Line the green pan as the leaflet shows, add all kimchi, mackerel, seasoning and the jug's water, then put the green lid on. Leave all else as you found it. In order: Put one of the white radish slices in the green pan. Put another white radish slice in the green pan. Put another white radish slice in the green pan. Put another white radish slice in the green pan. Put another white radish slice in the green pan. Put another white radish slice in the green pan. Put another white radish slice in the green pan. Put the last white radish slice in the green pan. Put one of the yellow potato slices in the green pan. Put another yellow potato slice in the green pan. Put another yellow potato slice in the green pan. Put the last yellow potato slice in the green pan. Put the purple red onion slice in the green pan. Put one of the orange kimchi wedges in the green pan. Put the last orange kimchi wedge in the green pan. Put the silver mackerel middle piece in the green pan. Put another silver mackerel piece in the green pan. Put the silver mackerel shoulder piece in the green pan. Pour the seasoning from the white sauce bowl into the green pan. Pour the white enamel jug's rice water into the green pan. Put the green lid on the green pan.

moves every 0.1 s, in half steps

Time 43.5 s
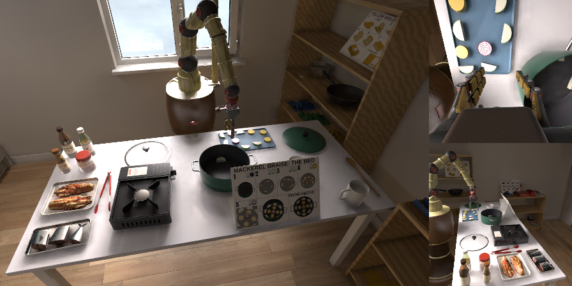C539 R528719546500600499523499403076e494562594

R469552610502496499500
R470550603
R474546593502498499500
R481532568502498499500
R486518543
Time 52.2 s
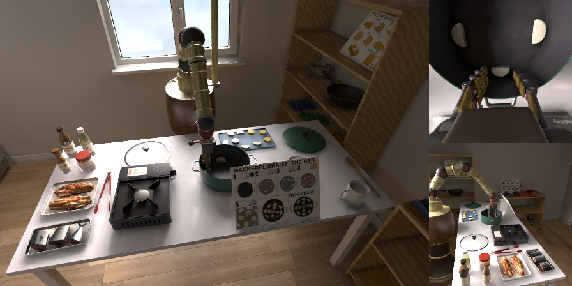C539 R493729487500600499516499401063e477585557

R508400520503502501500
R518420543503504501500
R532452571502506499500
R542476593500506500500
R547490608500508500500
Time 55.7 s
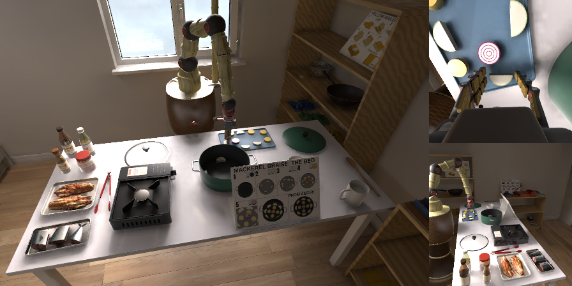C539 R525746556500600500495500400066e504577583

hold
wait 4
R498498501500500500497
hold
hold
hold
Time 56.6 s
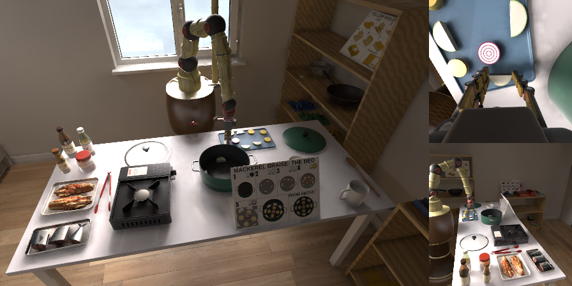C539 R525746556500600501495501400057e504577583

hold
hold
R498486501
R496472497
R493450490498504501500
R485434481498510501500
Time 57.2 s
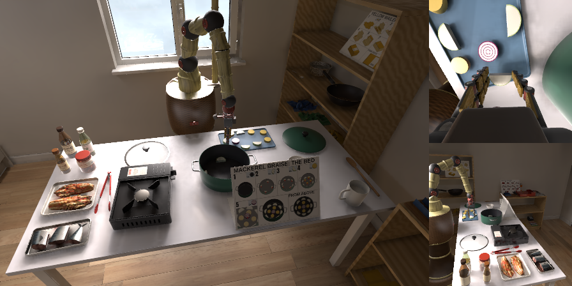C539 R524739555500600500493500400056e502573585

R480420465500514500500
R474418455500518500500
R471418448500522500500
R469424444501522502500
R465436437501522502500
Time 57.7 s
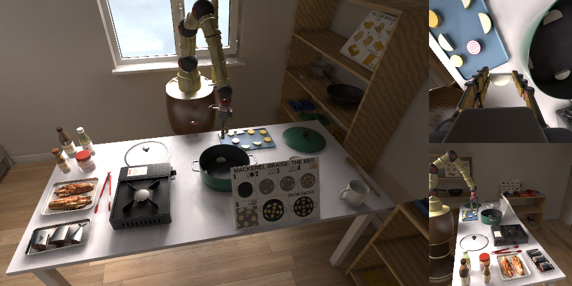C539 R517718541500600500475500403056e489561591

R461452430498522501500
R456472424498524501500
R454486416500524500500
R452494412501522502500
R450496411499522503500
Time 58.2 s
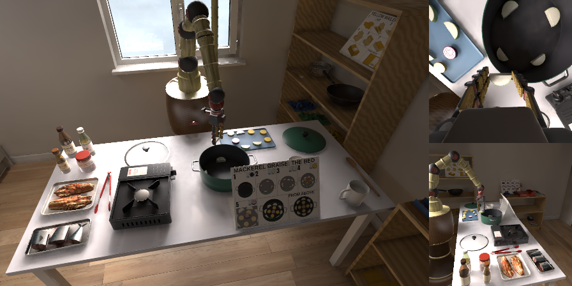C539 R505713519500600501455501411056e482562583

R453498418498520501500
R460498431498518501500
R470496450498514501500
R480496470498508501500
R491496487
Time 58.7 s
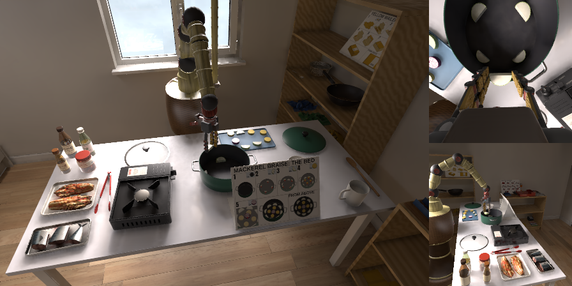C539 R497713504500600501444501417056e478567574

R496496497
hold
R498496501498500501500
hold
hold
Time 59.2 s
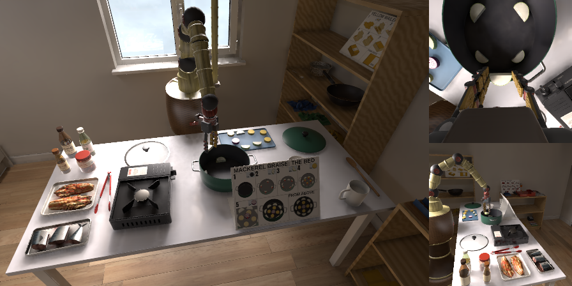C539 R497713504499600500444500417056e478567574

R498508501
R497520504499502498500
R497542504
R496558502
R498576501
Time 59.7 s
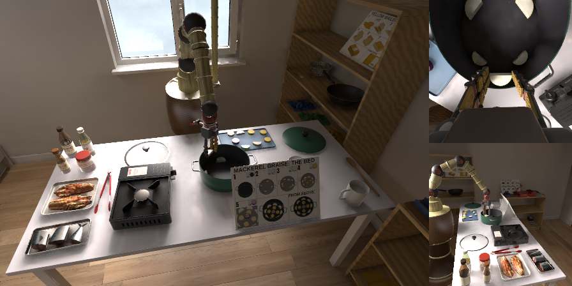C539 R497724504500600500443500418056e479572569

R499580503
R498578505
R499566503
R498550501
R498536501
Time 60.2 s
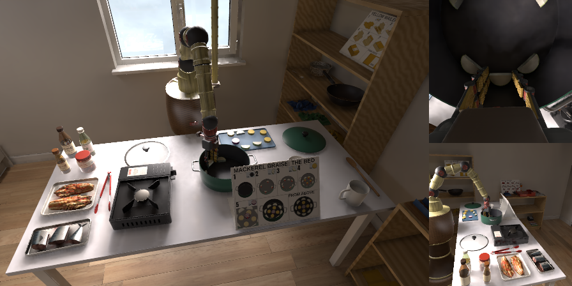C539 R497742504500600500443500418056e482585560

R497522504
R497512504499500498507
R498502501
hold
hold
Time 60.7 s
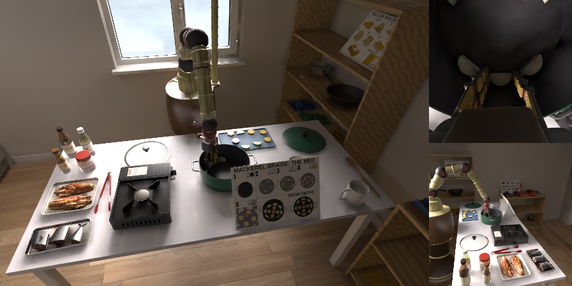C539 R497746504501600500443500418059e482588559

hold
hold
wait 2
R498490501
R498480501
R498458501
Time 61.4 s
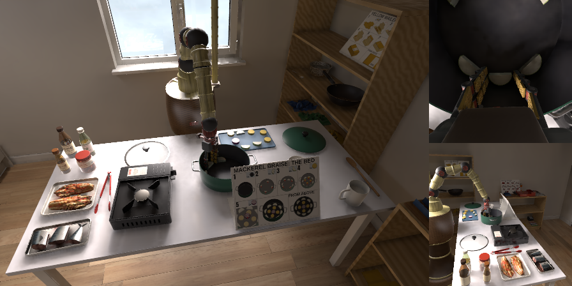C539 R497745504501600500443500418064e482586559

R499434503
R498408501
R500396504501500502503
R507402517503502501500
R519418533503508501500
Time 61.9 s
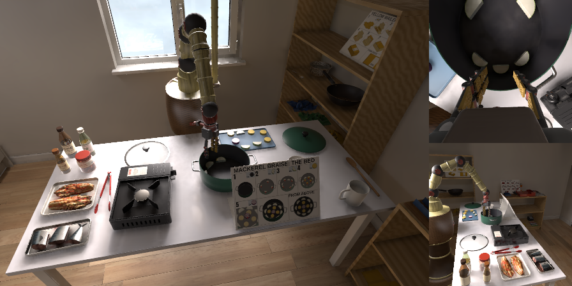C539 R498724505500600499443499418064e479571571

R537446558503514501500
R554470578500518500500
R561488592500522500500
R564496597502524499500
R565504599504524498500
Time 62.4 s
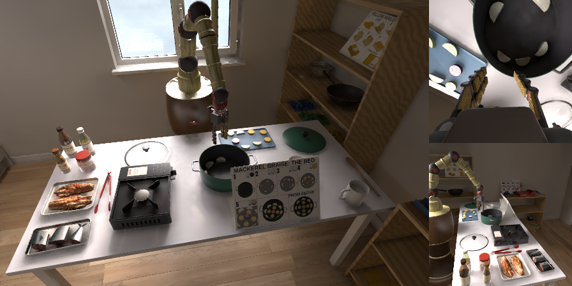C539 R513714526499600499429499429067e485562585

R564510597502524499500
R562520598502526499500
R564530597501526497500
R563538596503524496500
R562542594504524498500
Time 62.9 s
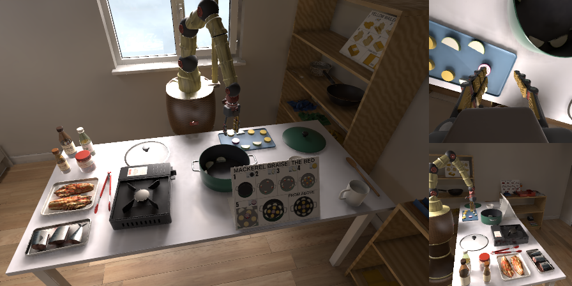C539 R530721552499600499415499447067e497562595

R560544595502526499500
R560544595501524497500
R557540588501522497500
R549536578503520496500
R536524556503516496500
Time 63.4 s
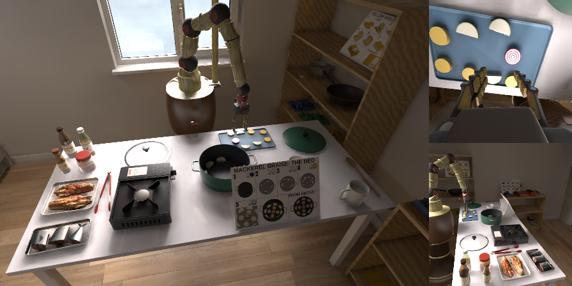C539 R546733575499600499406499467067e511568602

R521516536501510497500
R509506518
R501500506
hold
R498498501502500499500
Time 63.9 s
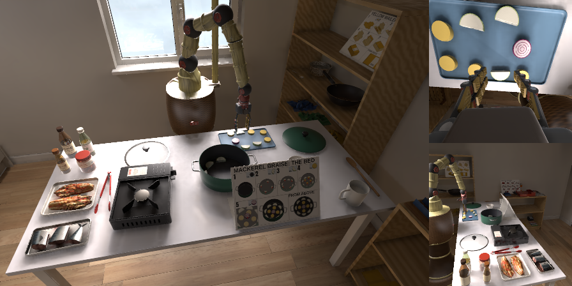C539 R550735580500600500404500471067e514570604

hold
hold
R496502502
R497510504500502500500
R497520504499504498500
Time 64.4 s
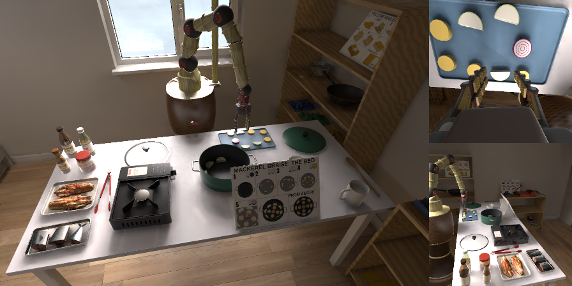C539 R549737580500600500404500472067e515571603

R499528503499504498500
R496530505
R497528504500502500500
R496520502
R496510502
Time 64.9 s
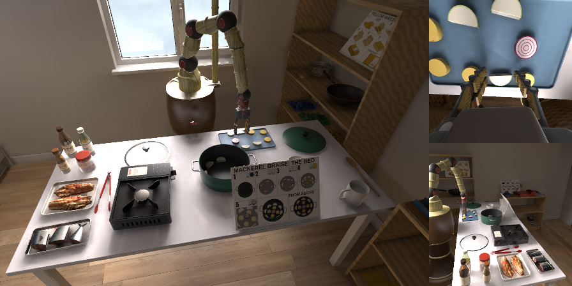C539 R549745580500600500403500474067e519577600

hold
R498498501
R498498501499500498488
hold
hold
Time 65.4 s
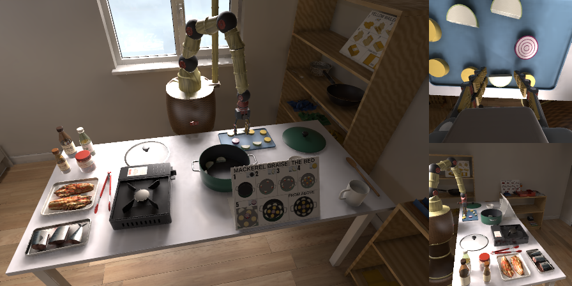C539 R549746580501600500403501474067e519577600

hold
hold
hold
hold
hold
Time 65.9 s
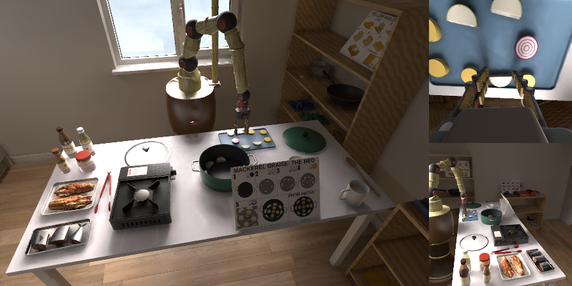C539 R549745580501600500403501474057e519577600

R499496503500500500497
R499496503500500500497
R498496501
hold
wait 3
R498486501
